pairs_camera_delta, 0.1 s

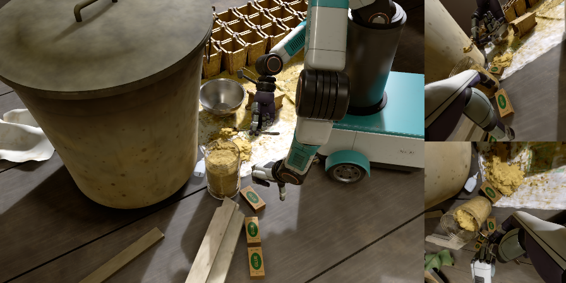R 133 -32 1399, -21 80 -56, 6 59 81, 0, tips 16 41 121, 24 54 121, 6 54 122, -8 29 64, -17 31 56. L 175 134 1362, 4 69 73, 61 56 -56, 93, tips 15 10 122, 24 -103 119, 7 -105 122, -9 -31 78, -18 -32 70. Camera 1204, -4 -69 -72

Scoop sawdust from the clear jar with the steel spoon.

R: position x=-8 y=+14 z=-34 rotation rx=-2.3 ry=+5.0 rz=-4.6 thumb thumb_x=+2 thumb_y=+12 thumb_z=-5 index index_x=-2 index_y=-6 index_z=-2 middle middle_x=+0 middle_y=-5 middle_z=-2 ring ring_x=+0 ring_y=+0 ring_z=-1 little little_x=+0 little_y=+0 little_z=+1 | L: position x=+0 y=+0 z=+0 thumb thumb_x=+0 thumb_y=+0 thumb_z=+0 index index_x=+0 index_y=-1 index_z=+0 middle middle_x=+0 middle_y=+0 middle_z=+0 ring ring_x=+0 ring_y=+0 ring_z=-1 little little_x=+0 little_y=+0 little_z=+0
